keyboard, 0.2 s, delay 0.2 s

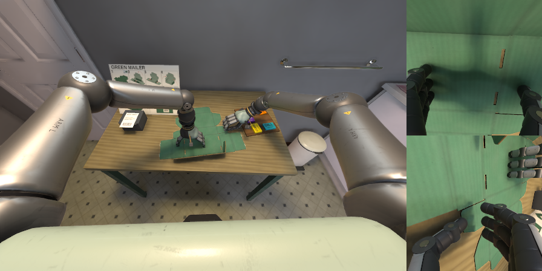R 147 632 530, -70 71 -10, -71 -70 -9, 20, tips 0 -20 145, 23 18 147, 0 18 147, -23 18 147. L -69 643 422, 2 100 0, -99 2 -10, 126, tips 0 76 143, 23 -71 147, 0 -71 147, -23 -71 147. Base. Camera 1460, 0 80 60, 100 0 0

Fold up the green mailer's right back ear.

R> a4 r15 z8 L> x12
